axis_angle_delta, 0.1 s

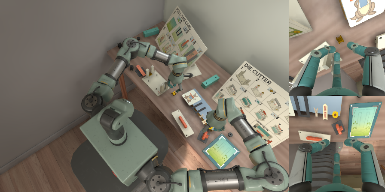R 437 -207 185, 0 0 -100, -61 -79 0, 45, tips 0 -31 146, 27 15 147, -26 15 147. L 542 130 84, 0 0 -100, -17 -98 0, 26, tips 0 39 147, 11 -6 147, -11 -6 147. Base. Camera -32 -221 1110, 32 37 -87, 74 -68 -1

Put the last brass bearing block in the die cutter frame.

right position: 0.0 0.0 0.0; gripper: 4.6; thumb: 0.0 0.0 0.0; index: 0.0 0.0 0.0; middle: 0.0 0.0 0.0
left position: 0.0 -0.1 -1.6; gripper: 2.6; thumb: 0.0 0.0 0.0; index: 0.0 0.0 0.0; middle: 0.0 0.0 0.0
